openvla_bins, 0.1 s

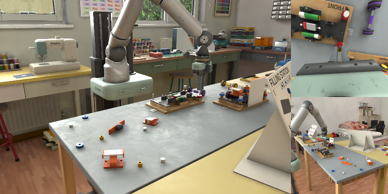R 261 -46 1090, 0 95 31, 63 -24 74, 11. Camera 373, 0 -95 -31

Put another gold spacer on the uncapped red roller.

128 130 128 128 128 128 0
